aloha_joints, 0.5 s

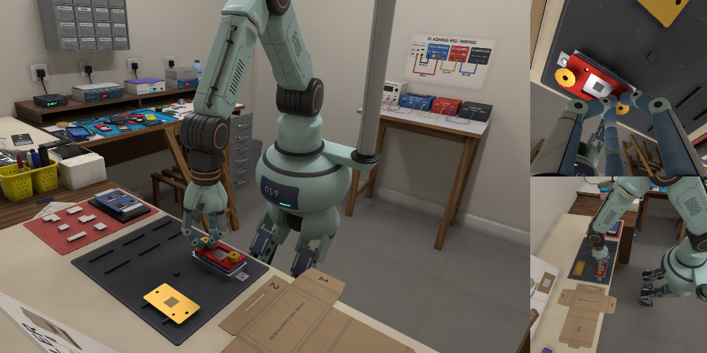R joints -9 30 108 -2 34 96, 452 78 49, 0 1 -100, 7 -100 -1, 8, tips 0 -10 145, 12 3 145, -9 -10 139. Torso joints 255. Base. Camera 929 559 514, -75 -52 -41, -59 80 6
[-0.156, 0.519, 1.877, -0.030, 0.588, 1.682, 0.06, 0.000, -0.010, 0.145, 0.012, 0.003, 0.145, -0.009, -0.010, 0.139, 0.255, 0.000, 0.000, 0.000]

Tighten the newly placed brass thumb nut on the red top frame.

[-0.149, 0.514, 1.887, -0.044, 0.586, 1.706, 0.00, 0.000, -0.001, 0.140, 0.000, -0.002, 0.137, 0.000, -0.010, 0.135, 0.255, 0.000, 0.000, 0.000]
